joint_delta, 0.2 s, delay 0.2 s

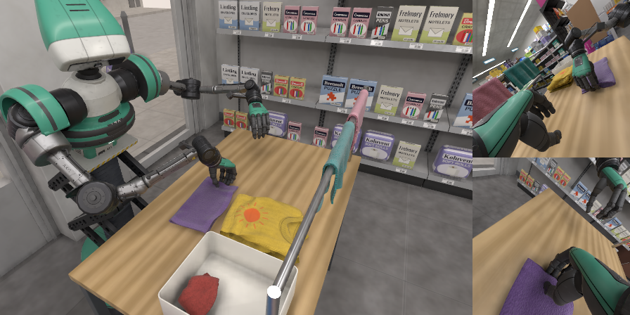R joints 61 8 -55 85 59 -79 -28, 489 108 17, 0 -8 -100, 8 99 -8, 16, tips 15 34 122, 21 65 124, 4 66 124, -13 64 122, -27 65 109. L joints 21 64 1 94 115 -64 -59, 531 335 117, 23 -35 -91, -51 75 -42, 34, tips 14 -23 124, 21 -72 126, 4 -71 126, -13 -72 122, -28 -74 109. Torso joints 172. Base. Camera 932 -590 666, -39 74 -55, 89 46 -2

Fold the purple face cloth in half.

R504499498495501491502492t501505499i500496499m500497500r500497500l500498500 L501500499499500500500501t500500500i500500500m500500500r500500500l500501500 B500500500
